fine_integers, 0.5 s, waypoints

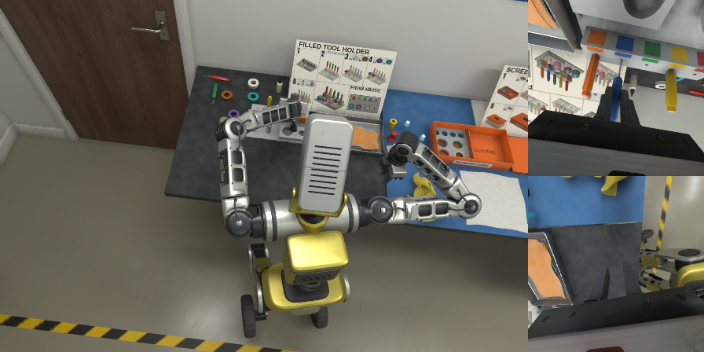R 208 -325 182, 0 0 -100, -100 7 0, 25. L 623 -67 125, 71 -23 -67, 31 95 0, 15. Base. Camera -418 274 1387, 48 -12 -87, -13 -99 6
20819,-32534,18223,-21448,22945,32,2454,62319,-6706,12499,3596,22782,-1565,1455,0,0,0

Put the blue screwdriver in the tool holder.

20820,-32534,18224,-21449,22944,31,2454,62332,-6704,11654,3601,22780,-1558,0,-1,-5,-3
